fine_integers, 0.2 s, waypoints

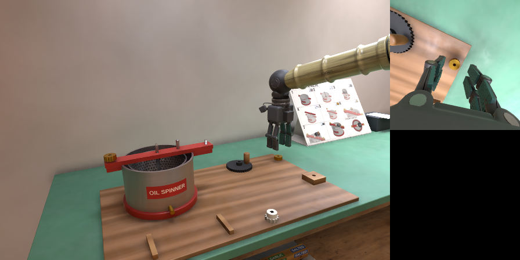R 870 -616 82, 0 0 -100, -11 -99 0, 53. Camera 300 163 410, 79 -54 -28, -58 -82 -5
87049,-61596,8180,31320,-1756,-69,5269

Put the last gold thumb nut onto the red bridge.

87005,-61540,6997,31323,-1758,-66,4466
